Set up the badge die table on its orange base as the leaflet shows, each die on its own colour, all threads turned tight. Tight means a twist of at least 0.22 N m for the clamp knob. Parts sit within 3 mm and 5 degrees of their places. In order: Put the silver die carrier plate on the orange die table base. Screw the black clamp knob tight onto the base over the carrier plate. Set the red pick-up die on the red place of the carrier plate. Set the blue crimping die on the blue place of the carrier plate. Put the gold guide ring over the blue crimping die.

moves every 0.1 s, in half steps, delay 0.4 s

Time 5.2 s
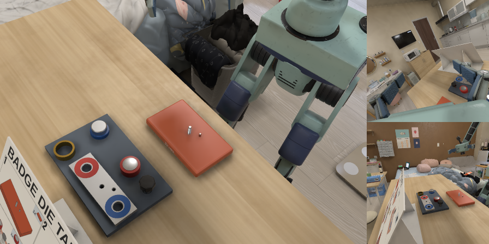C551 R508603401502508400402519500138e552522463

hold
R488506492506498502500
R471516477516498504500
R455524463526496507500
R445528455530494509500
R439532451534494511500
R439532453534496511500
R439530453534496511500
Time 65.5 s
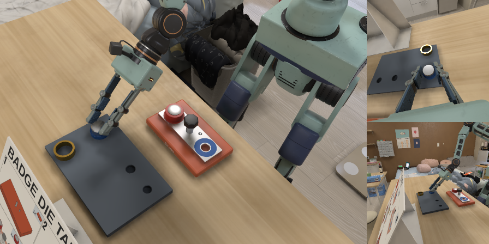C551 R461676387447565446429500570036e515555470

R536474491500530500500e524450425
R544472493500534500500e528450419
R550472493500536500500
R556472491500536500500
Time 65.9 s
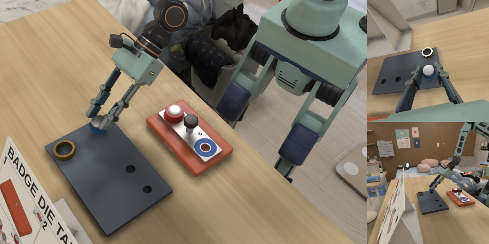C551 R462670387446565448431500572036e519549469

R562474489502536500500
R564474490502536500500
R572474488500536500500
R576474486500536500500
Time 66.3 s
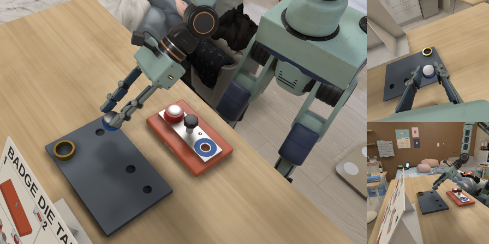C551 R471664385434565462450501587036e524539452

R586476484500536500500
R594480482502534500500
R600488482502530500500
R598498480500526500500e510522428
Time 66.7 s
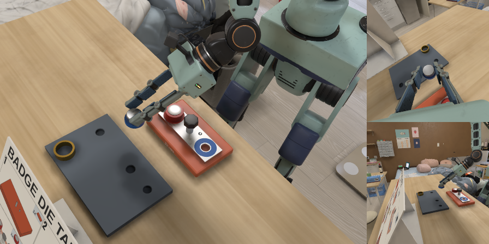C551 R485658382427565481475500597036e532533436

R594518480500520500500e496540422
R584538482500516500500
R560550487500510500500
R534554493500506498500
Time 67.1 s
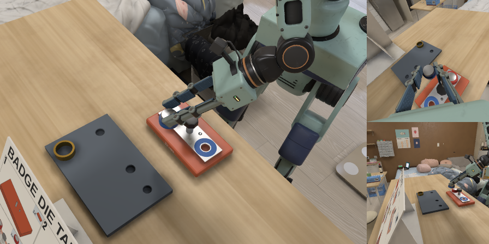C551 R506653379424565500500500600036e539532420

R512540496
R504522500
hold
hold
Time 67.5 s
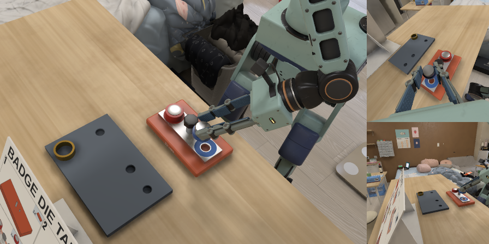C551 R524660375424564510512500599036e538543402

hold
R502502496
R504506494
R502510496
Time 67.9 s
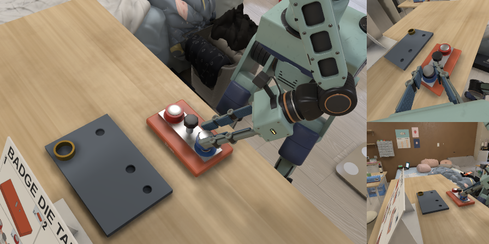C551 R525666375425565510513500599036e537548398

R500510500
R500510500
R502512500
R500512500
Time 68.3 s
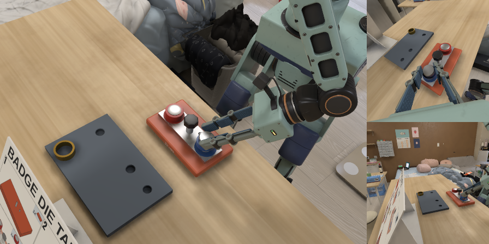C551 R526667374425565510513500599036e537549397

R500508500
hold
hold
R500506502500500498510
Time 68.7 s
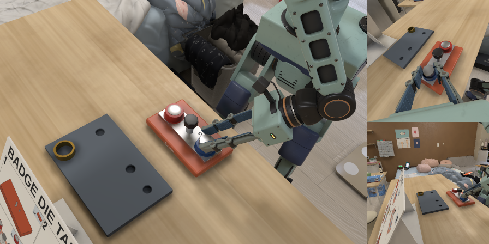C551 R526670374425565510513500599036e536551395

Re492508502
R498502500
hold
hold
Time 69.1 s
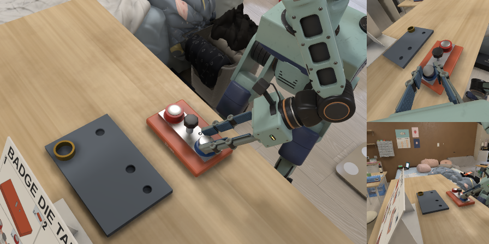C551 R526670374424565510513500599036e536552394

hold
R500480500500500500517
R498458500
R482448502500494500500
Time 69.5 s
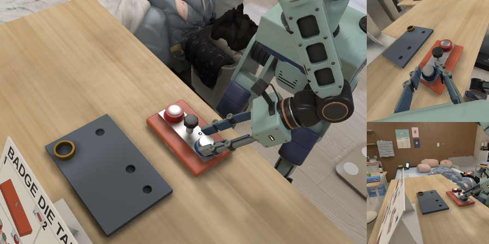C551 R526671374425565510513500599046e535552395

R458448499500488500500
R430460498500484500500
R408474496500482500500e486466578
R396488496500482498500e478478574
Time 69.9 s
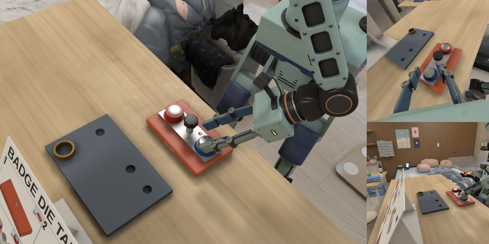C551 R525665374425565509513500599057e537548397

R394498495500480498500e478488564
R394504493500480500500e477496555
R394510495500480498500e473506551
R392514495498480498500
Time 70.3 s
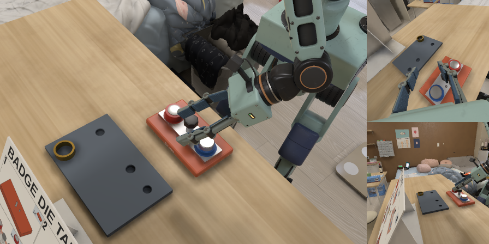C551 R508657373425566500501500600063e536537413

R396516494498480498500
R398520494498480500500
R394522493498480500500
R394526495498480498500
